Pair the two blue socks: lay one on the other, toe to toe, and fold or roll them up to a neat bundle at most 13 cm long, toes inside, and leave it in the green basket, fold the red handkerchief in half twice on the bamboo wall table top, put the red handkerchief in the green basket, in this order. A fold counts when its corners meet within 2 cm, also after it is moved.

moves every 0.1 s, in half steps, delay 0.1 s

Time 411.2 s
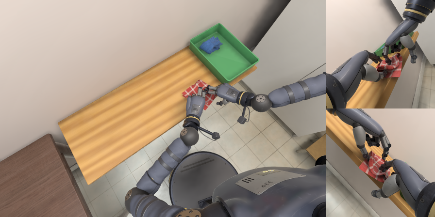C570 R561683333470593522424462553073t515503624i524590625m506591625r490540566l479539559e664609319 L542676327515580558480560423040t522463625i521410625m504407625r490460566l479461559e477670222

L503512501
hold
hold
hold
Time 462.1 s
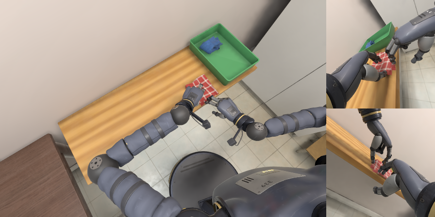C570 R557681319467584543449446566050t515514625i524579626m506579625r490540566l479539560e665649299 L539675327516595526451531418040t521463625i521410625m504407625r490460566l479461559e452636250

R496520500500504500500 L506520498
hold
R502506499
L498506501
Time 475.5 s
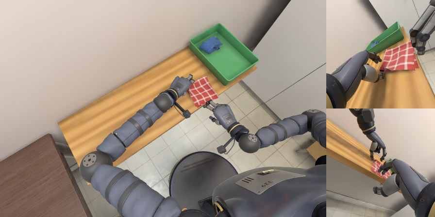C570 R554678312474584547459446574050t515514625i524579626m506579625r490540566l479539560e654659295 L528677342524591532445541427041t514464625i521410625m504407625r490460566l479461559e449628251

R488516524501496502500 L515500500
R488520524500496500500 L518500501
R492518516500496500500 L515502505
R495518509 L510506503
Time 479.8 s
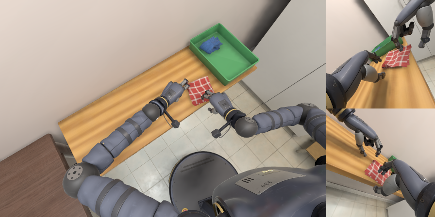C570 R551671323485594532458465584045t515517625i524577626m506576625r490540566l479539560e646656304 L521673334536583542445555437041t514464625i521410625m504407625r490460566l479461559e442619242

R480498567468500485500e464470538 L468496459517508482500
R478506567470500484500 L473498466514508486500
R481510555476500488500 L485500480508506493500
R488514539482500492500 L497500493
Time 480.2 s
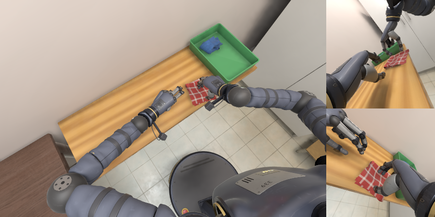C570 R547670337496600508455491589044t515517625i524576626m506576625r491540566l479539560e638648313 L514671325549572550449570449041t514464625i521410625m504407625r490460566l479461559e438614235

R495524519490500496500
R499530507
R500534500
R500532500
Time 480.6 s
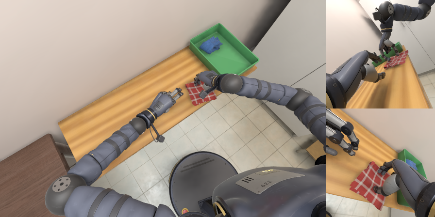C570 R546675342500600499455501589044t515517625i524576626m506576625r491540566l479539560e635648314 L514671324550571550450570450041t514464625i521410625m504407625r490460566l479461559e438613234

R500520500
hold
R502506499
Ri500501500m500501501
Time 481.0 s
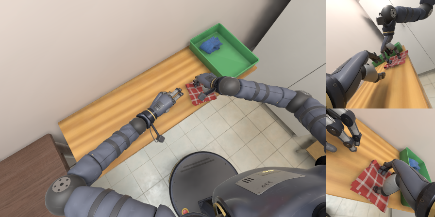C570 R546679342500600500455500589044t515517624i524576625m506576625r491540566l479539560e635649313 L514671324550571550449570450041t514464625i521410625m504407625r490460566l479461559e438613234

R501506497500498500500
R505506491500492500500
R511506485500484500500
R514506481499480498500
R515506479499478498500t500499500
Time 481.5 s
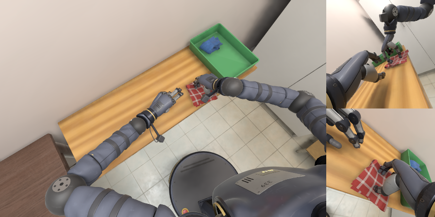C570 R547679340500600500448500585044t515518624i524577625m506577626r491540566l479539560e638649312 L514671324550571550449570450041t514464625i521410625m504407625r490460566l479461559e438613234

R513506480500480500500
R512506482500482500500t500498500
R507506486497488499500i500499500
hold
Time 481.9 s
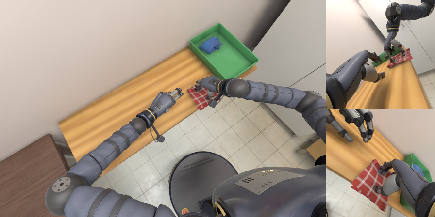C570 R549679337500600500437500577043t515519624i524577625m506577626r491540566l479539560e643648312 L514671324550571550449570450041t514464625i521410625m504407625r490460566l479461559e438613234

R503506497t500497500m500499500
R504506498500500500500
hold
hold
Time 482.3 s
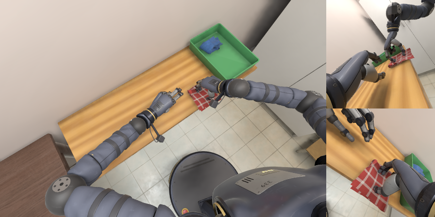C570 R549679336500600500436499577045t515517624i524576625m506577625r491540566l479539560e644648311 L514671324550571550449570450041t514464625i521410625m504407625r490460566l479461559e438613234

R503484497503500501500t499498501e506490504
R505466491506500504500e511486506
R509464485513500512500t500501500
R514474475519502516500
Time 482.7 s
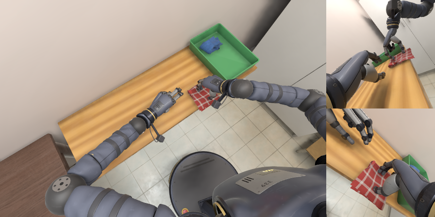C570 R550674335497600504436495577046t515515625i524576625m506576626r491540566l479539560e645646312 L514671324550571550449570450041t514464625i521410625m504407625r490460566l479461559e438613235

R520486464526502522500
R523496456532502526500
R524500453533502528500
R524500453533502528500
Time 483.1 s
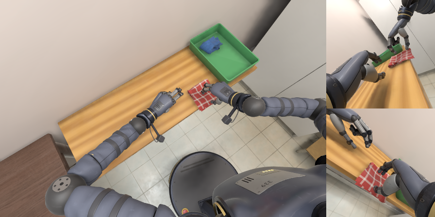C570 R554672328480595525440468574044t515517624i524576625m506576626r491540566l479539560e656650304 L514671324550571550449570450041t514464625i521410625m504407625r490460566l479461559e438613235

R521502457535504527500
R518510460535504527500e545526424
R511524469535506527500e532526424
R504536479537506526500e517528426
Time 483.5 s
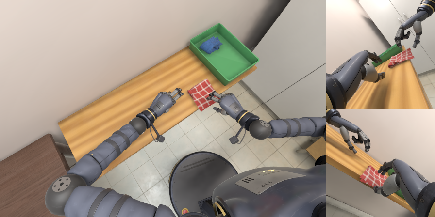C570 R557672320463579548452439563044t515517624i524576625m506576626r491540566l479539560e667656288 L514671324550571550449570450041t514464625i521410625m504407625r490460566l479461559e438613235

R502540484534506525500e506528435
R499536487530504520500e496526454
R488524503518502512500e484520481
R482514518e479514502
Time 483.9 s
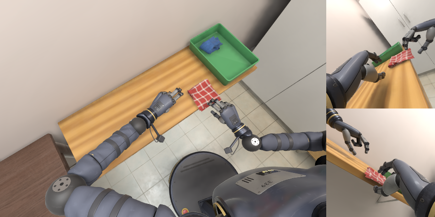C570 R557679317454559566466419548044t515517624i524576625m506576626r491540566l479539560e669662275 L514671324550571550449570450041t514464625i521410625m504407625r490460566l479461559e438613235

R488506518503500501500e485506506
R496502506e494502502
R500500500e498500501
Re498500501
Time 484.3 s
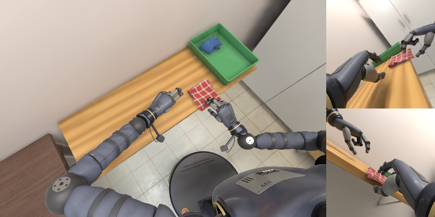C570 R555680320453557567467418547044t515517624i524576625m506576626r491540566l479539560e666664275 L514671324550571550449570450041t514464625i521410625m504407625r490460566l479461559e438613234

hold
hold
R496504506t500504500i500496500m500495500
R492506512t500510500i500495500
R491504515t500505500i500495500m500495500
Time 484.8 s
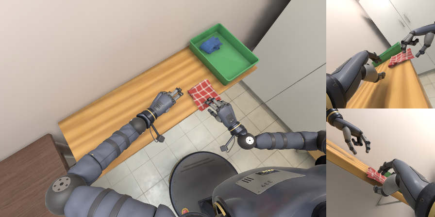C570 R554681321453557567467418547042t515518624i524575625m506575626r491540566l479539560e666664275 L514671324550571550449570450041t514464625i521410625m504407625r490460566l479461559e438613235

R490502513t500504500i500495500m500494500
R494500507t500503500i500495500
R499498503t501508498i500496499m500496498r499500499l500500499
Rt500502500i500498500m500499500r499500500l500499500
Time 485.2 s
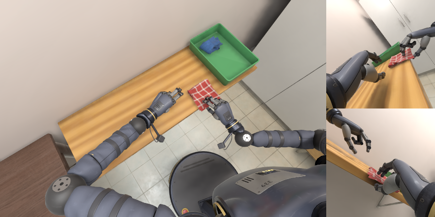C570 R552681323453558567467418547028t515525624i524568625m506567626r491540566l479539560e664665276 L514671324550571550449570450041t514464625i521410625m504407625r490460566l479461559e438613235

Rt500506499i500496499m500496499r500500499l500500499
Rt499499501i500499501m500498501r500500501l500500501
Rt500505500i500496500m500496500
R503498497t500502501m500496501
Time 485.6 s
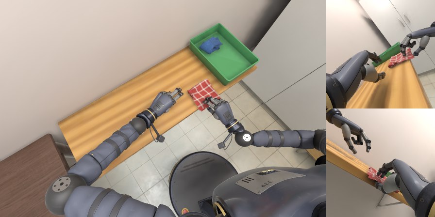C570 R552681323453558567467418547019t515530624i524564625m506564625r490540566l479539559e664665276 L514671324550571550449570450041t514464625i521410625m504407625r490460566l479461559e438613235

R502498495t500503500i500495500m500495500
R502498495t500503500i500496500m500496500l500500499
R502498495t500501500i500499500m500499500
R505500496t501511497i499496499m500495498r500500498l500500498
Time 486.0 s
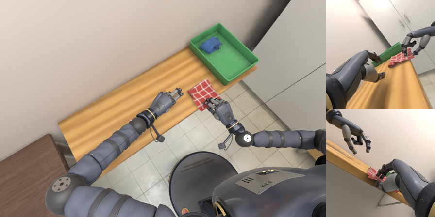C570 R553681323453557567467418547011t515533624i524560625m506559625r490540567l479539560e664664276 L514671324550571550449570450041t514464625i521410625m504407625r490460566l479461559e438613235

Rt500502500i500498500m500499500r500500499l501500500
Rt500506498i500496499m500496499r500500499l501500500
Rt501511496i499494498m499494497r500500497l500500498
Rt501514495i499493498m499493497l500500497
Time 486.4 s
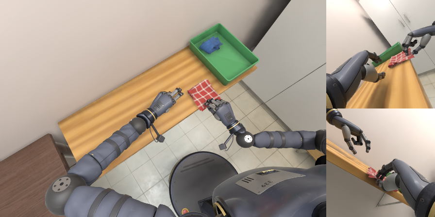C570 R553681322453557567467418547003t516539623i523557625m506556625r490540565l479539559e665664276 L514671324550571550449570450041t514464625i521410625m504407625r490460566l479461559e438613235

Rt501510496i499495498r500500497
R500500500t501509497m500495498r500500497l501501498
Rl501501498
Rt501514495i499493498m500492497r500500497l501501498
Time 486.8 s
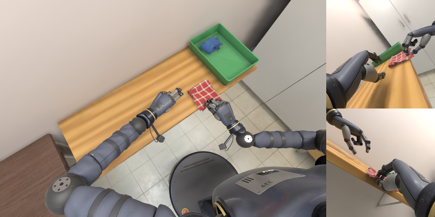C570 R553681322453557567467418547000t516540623i523556625m506555624r490540562l479540556e665664276 L514671324550571550449570450041t514464625i521410625m504407625r490460566l479461559e438613235

Rt501515494i499492497l500500498
Rm499492496r500501497l500500498
Ri498491497m499491496l500500498
Rt501516494l500501498
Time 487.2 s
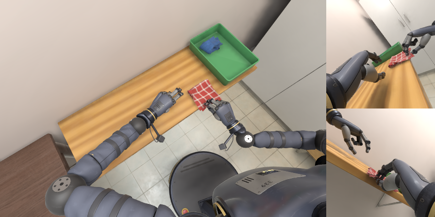C570 R553680322453557567467418547000t516540623i524556625m506555625r490540559l479540553e665664276 L514671324550571550449570450041t514464625i521410625m504407625r490460566l479461559e438613235

Rr500501499
R500498500l500501499
R498486501r500501499
R496474506r499501499
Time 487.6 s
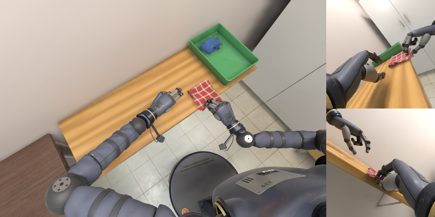C570 R553680322453558567467418547000t516540623i523556625m506555625r490541557l478542551e665664276 L514671324550571550449570450041t514464625i521410625m504407625r490460566l479461559e438613235

R494468511497500499500r499501499
R489470515497500497500r500501499
R487472516497500497500m500491496
R489476515497500499500r500501500e487496522
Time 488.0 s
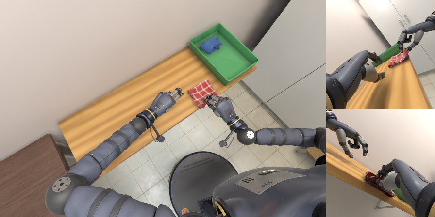C570 R551674325454559566466420548000t516540623i523556625m506554625r490543556l478542551e664664278 L514671324550571550449570450041t514464625i521410625m504407625r490460566l479461559e438613235

R494484511t501517493i498490496
hold
L500500500
hold
R498498501
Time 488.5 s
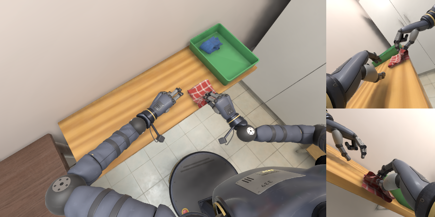C570 R550671326454560565465420549000t516540623i523556625m507554625r490543556l478542551e662663281 L514671324550571550449570450041t514464625i521410625m504407625r490460566l479461559e438613235

R491482515497502497500
R484464530494502496500
R480456536491500495500
R478454537491498495500
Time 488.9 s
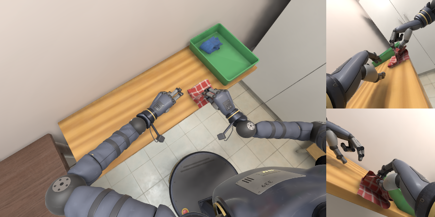C570 R548666331456563564464422552000t516540623i523556625m507554625r490543556l478542551e660663284 L514671324550571550449570450041t514464625i521410625m504407625r490460566l479461559e438613235

R479454539491500495500
R479456539491500495500e470478553
R479462539493500494500
R479470539493500494500
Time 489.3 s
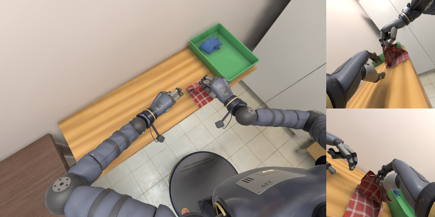C570 R543657339458569559461427556000t516540623i523556625m507554625r490543556l478542551e654660295 L514671324550571550449570450041t514464625i521410625m504407625r490460566l479461559e438613235

R479478539491500495500
R480482536494500496500
R480494532497500497500
R485502526
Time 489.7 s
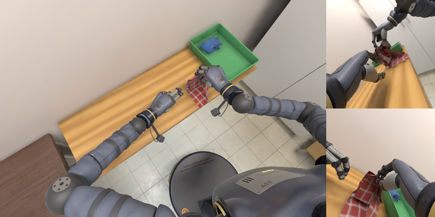C570 R539652347461573556458432560000t516540623i523556625m507554625r490543556l478542551e647656303 L514671324550571550449570450041t514464625i521410625m504407625r490460566l479461559e438613235

R491504515
hold
hold
hold
hold
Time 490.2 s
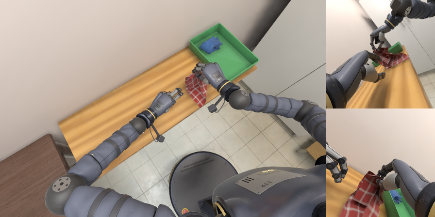C570 R537653350461573556458432560000t516540623i523556625m507554625r490543556l478542551e645655304 L514671324550571550449570450041t514464625i521410625m504407625r490460566l479461559e438613235

hold
R511508489503500501500e515500494
R523516478503500503500
R525520472503500503500
R524520473503500503500
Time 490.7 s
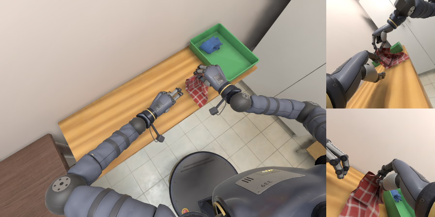C570 R539655348461572557459431559000t516540623i523556625m507554625r490543556l478542551e648656302 L513671324550571550450570450041t514464625i521410625m504407625r490460566l479461559e438613235

R522524474506500504500
R521528476506500504500
R518528475506500504500
R518528475506500504500
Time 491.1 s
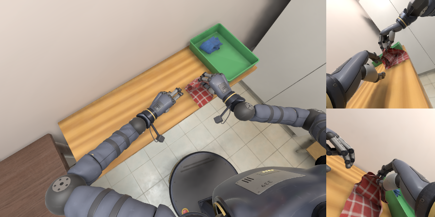C570 R544660342459569559461428557000t516540623i523556625m507554625r490543556l478542551e654659295 L514671324550571550449570450041t514464625i521410625m504407625r490460566l479461559e438613235

R518528475506500504500
R516524481506500504500e522504474
R510514487
R503506497
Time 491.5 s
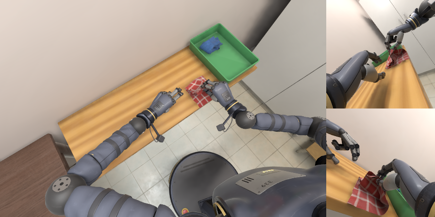C570 R548666337456565562463424553000t516540623i523556625m507554625r490543556l478542551e659661288 L514671324550571550449570450041t514464625i521410625m504407625r490460566l479461559e438613235

hold
hold
R504506494503500501500
R507514486503500503500
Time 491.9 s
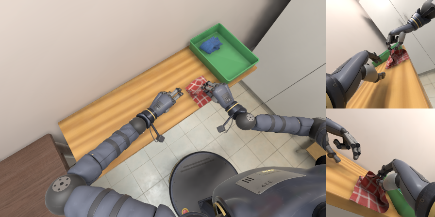C570 R548667336456565563463424553000t516540623i523556625m507554625r490543556l478542551e659661287 L514671324550571550449570450041t514464625i521410625m504407625r490460566l479461559e438613235

R508520484504500505500
R507520484506500504500
R507520484505500502500
R506518483505500502500
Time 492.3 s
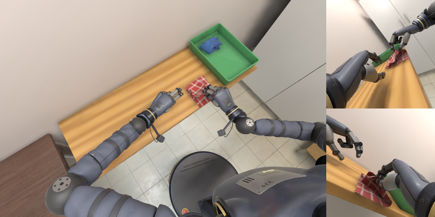C570 R550670333455561565465421550000t516540623i523556625m507554625r490543556l478542551e661663283 L514671324550571550449570450041t514464625i521410625m504407625r490460566l479461559e438613235

R508518482503500503500
R506518483503500503500
R506518483503500503500
R507516484503500503500
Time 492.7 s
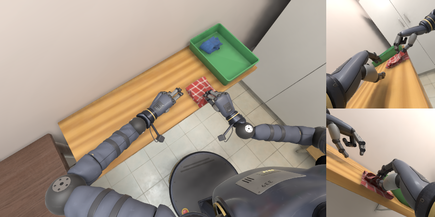C570 R551674330454558567467419548000t516540623i523556625m507554625r490543556l478542551e663664278 L514671324550571550449570450041t514464625i521410625m504407625r490460566l479461559e438613235

R504510490
hold
hold
hold
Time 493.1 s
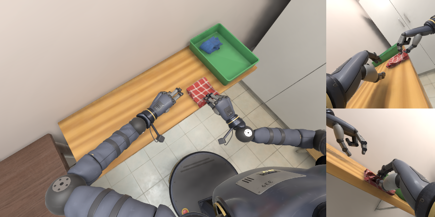C570 R552676327453556568468417546000t516540623i523556625m507554625r490543556l478542551e664665276 L514671324550571550449570450041t514464625i521410625m504407625r490460566l479461559e438613235

R501502493
R502504488
hold
hold
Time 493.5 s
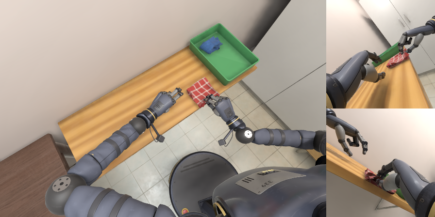C570 R552677326453557568468418547000t516540623i523556625m507554625r490543556l478542551e664665275 L514671324550571550449570450041t514464625i521410625m504407625r490460566l479461559e438613235

R500500500
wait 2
Rt501511496i499494498m499495497r500499502l500499501
R500498500t500500499i500500499m499502499r500497504l501498505
R500496500t499493501i500505500m500507500r500498506
Rt499492501i500506500m500507500l501499507
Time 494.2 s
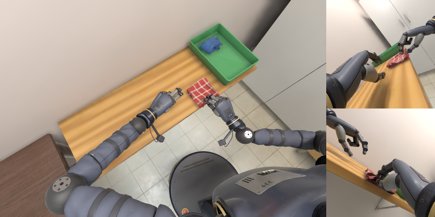C570 R552677326453557568468418547000t516540623i524556625m506555625r490542558l478540553e664665275 L514671324550571550449570450041t514464625i521410625m504407625r490460566l479461559e438613235

R502498499i500505501
Rr500500502l500499502
Rr500500502l500500501
Rr500500502
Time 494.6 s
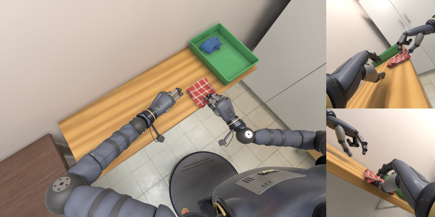C570 R552676326453557568468418546015t515532624i523562625m506562625r490541563l479539559e664665275 L514671324550571550449570450041t514464625i521410625m504407625r490460566l479461559e438613235

Rr500500502
R502500495
R507500491
R508500488
R510502487
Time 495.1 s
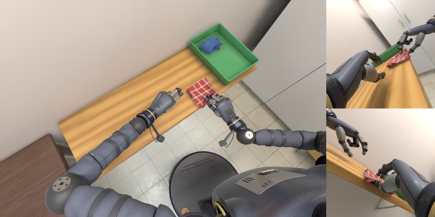C570 R553676325453557568468418547015t515532624i523562625m506562625r490541565l479539560e665665274 L514671324550571550449570450041t514464625i521410625m504407625r490460566l479461559e438613235

R513502484e514494497
R516502481497500499500e516492498
R520504479497500497500
R519504477497500497500
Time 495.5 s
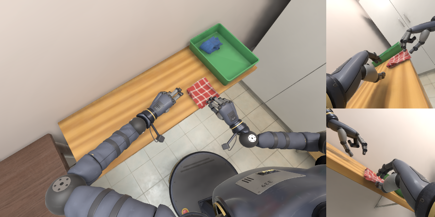C570 R556677321453557567468418547015t515532624i523562625m506562625r490541565l479539560e667663273 L514671324550571550449570450041t514464625i521410625m504407625r490460566l479461559e438613235

R511502485
hold
hold
hold
